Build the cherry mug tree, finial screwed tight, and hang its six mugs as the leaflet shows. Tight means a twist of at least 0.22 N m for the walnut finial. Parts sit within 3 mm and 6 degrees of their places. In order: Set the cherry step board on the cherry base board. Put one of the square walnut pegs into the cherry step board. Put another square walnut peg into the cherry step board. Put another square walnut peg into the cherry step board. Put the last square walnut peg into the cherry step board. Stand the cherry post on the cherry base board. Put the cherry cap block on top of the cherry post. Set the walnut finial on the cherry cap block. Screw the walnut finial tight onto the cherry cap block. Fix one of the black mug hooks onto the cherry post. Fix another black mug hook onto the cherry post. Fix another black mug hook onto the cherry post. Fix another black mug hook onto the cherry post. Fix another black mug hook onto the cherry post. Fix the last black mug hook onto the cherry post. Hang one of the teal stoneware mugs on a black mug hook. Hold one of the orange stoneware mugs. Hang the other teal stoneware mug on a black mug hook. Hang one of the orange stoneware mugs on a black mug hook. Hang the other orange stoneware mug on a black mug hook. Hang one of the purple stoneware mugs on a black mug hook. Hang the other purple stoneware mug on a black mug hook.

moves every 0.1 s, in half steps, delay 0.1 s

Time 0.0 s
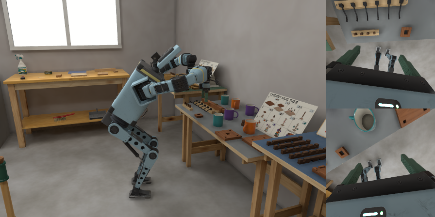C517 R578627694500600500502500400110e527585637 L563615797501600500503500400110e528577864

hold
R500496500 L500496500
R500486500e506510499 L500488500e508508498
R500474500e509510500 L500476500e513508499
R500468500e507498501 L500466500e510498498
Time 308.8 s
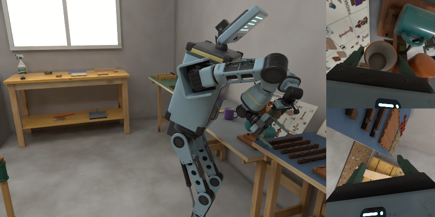C517 R636626509557546432561421497090e612541497 L679633622483581556405500470090e685559662

hold
L502488490
L506472480
L511454468e501472475
L515450466499498498514e501462469
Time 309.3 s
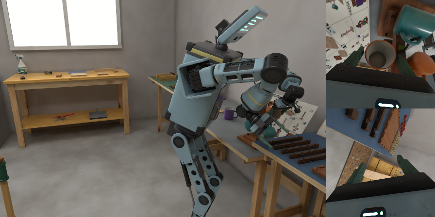C517 R636626509557546432561421497090e612541497 L680629619483581556405500470090e685556659

L529466477503488492500e499470478
L547490496505474487500e499490489
L570506507507458477500e500500496
L587510516510448469500
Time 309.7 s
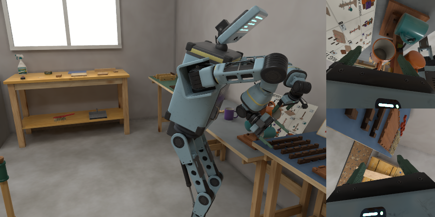C517 R636626509557546432561421497090e612541497 L688623615481581555410508457104e685552655

L582508532511444466500
L564510552511442466500
L539514574511442466500
L514514591511442466500e492492577
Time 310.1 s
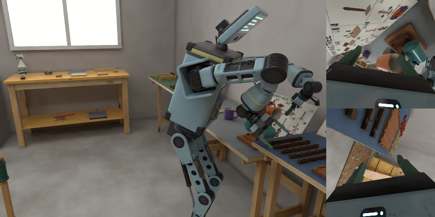C517 R636626509557546432561421497090e612541497 L704625624477582553442532425104e685554662

L493512594510444464500
L480512593511444466500
L475512596509442467500
L473512592509444467500
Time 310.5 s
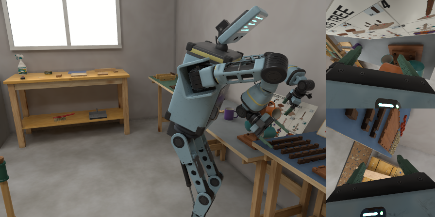C517 R636626509557546432561421497090e612541497 L702629645476584549489547413104e680552683

L476510575508454474500
L483506552507466481500
L492502526505482491500
hold
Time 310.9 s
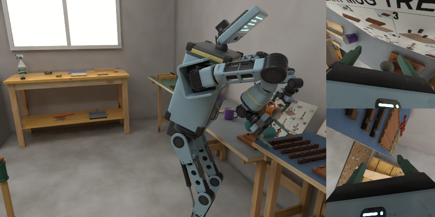C517 R636626509557546432561421497090e612541497 L697630660477586545525550417104e674553696

hold
hold
hold
B497503500
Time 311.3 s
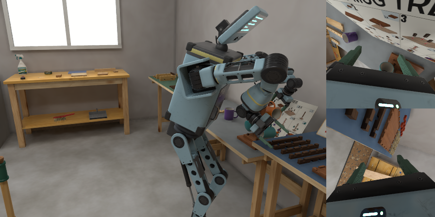C517 R636626509557546432561421497090e612541497 L697630660476586546525551418104e675553695

B492509500
B486515500
B480520500
B475525500
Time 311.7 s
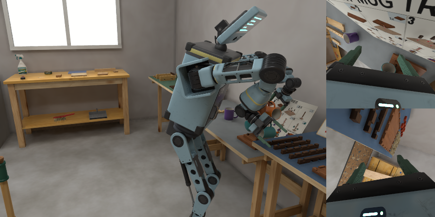C517 R635626514557547433561421497090e610541505 L696630665476586546525551418104e672553703

B472529499
B469531499
B467533500
B466535500
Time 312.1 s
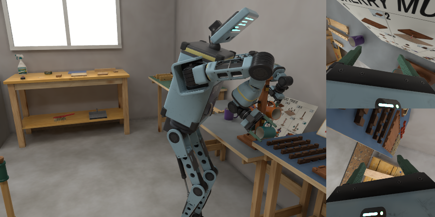C517 R629626532557546432561421497090e604541523 L690630683476586546525551418104e667553721

B466535500
B468534500
B470531500
B473528499
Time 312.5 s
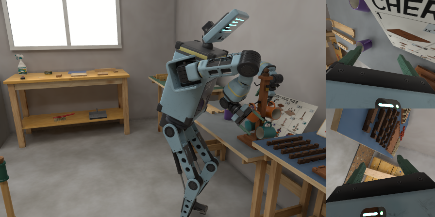C517 R623626553557546432561421497090e598541543 L684630704476586546525551417104e660553741

B476524499
B481519500
B486514500
B492508500
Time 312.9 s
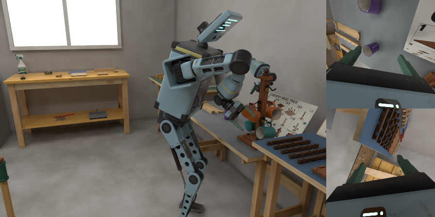C517 R618626566557546432561421497090e594541554 L679630717477586545525551417104e657553753

hold
hold
hold
hold
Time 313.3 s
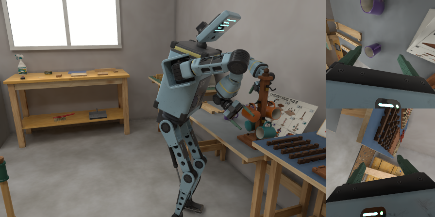C517 R618626567557546432561421497090e594541555 L679630718476586546525551417104e657553754

hold
hold
hold
L507502514501488493500
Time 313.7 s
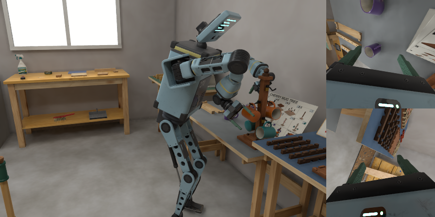C517 R618626567557546432561421497090e594541555 L679630718476586546525551417104e657553754

L513504532504474485500
L519506551507460477500
L524508564509450472500
L525512568510446469500
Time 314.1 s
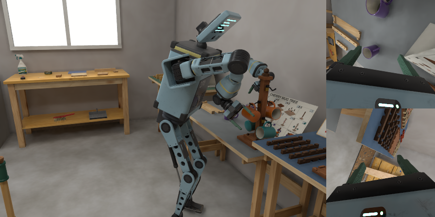C517 R618626567557546432561421497090e594541555 L682631726477587543550549428104e652554761

L525516568511446468500
L526520565510446469500
L526524565510444469500
L524530564511444466500
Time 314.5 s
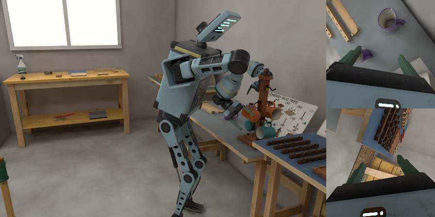C517 R618626567557546432561421497090e594541555 L688635741481589541584537460104e647557768

L523534562509446467500
L522536560510446469500
L523538558510446469500
L519540555509452472500
